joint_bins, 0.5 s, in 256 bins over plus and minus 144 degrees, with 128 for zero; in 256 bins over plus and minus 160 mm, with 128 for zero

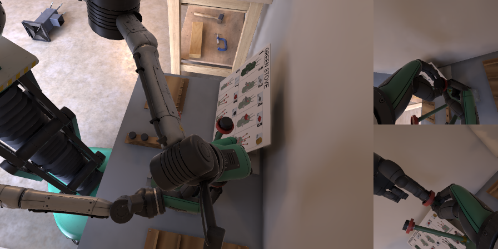R joints 34 -6 -34 47 123 -18 -10, 602 161 346, 12 99 5, 97 -11 -20, 0, tips 17 50 121, 24 54 126, 6 45 120, -10 43 56, -22 42 51. L joints 80 9 -80 49 43 -98 82, 615 143 397, -19 7 -98, -64 -76 7, 26, tips 17 -26 124, 24 -66 125, 5 -69 125, -10 -40 64, -21 -39 58. Torso joints 451. Base. Camera 633 -29 883, -26 42 -87, 84 55 2

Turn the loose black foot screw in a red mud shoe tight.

128 128 128 128 128 128 128 0 128 128 128 128 128 128 128 128 128 128 128 128 128 128 128 125 143 132 144 141 149 88 24 128 122 124 127 133 125 128 132 126 128 128 124 128 127 126 128 128 128 128
